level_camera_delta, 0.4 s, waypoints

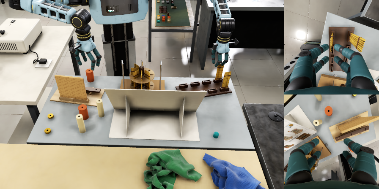R -258 692 1026, 0 100 0, -84 0 54, 59, tips 19 -38 131, 19 38 131, -19 38 131, -19 -38 131. L 405 810 1195, 0 100 1, 23 1 -97, 12, tips 19 13 131, 19 -15 131, -19 -15 131, -19 14 131. Base. Camera 1754, -1 65 76, 100 1 0

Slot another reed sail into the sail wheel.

R500500500501500500501t500499500i500500500m500501500r500500500 L500518500500501500488t500492500i500506500m500506500r500493500 B500499501
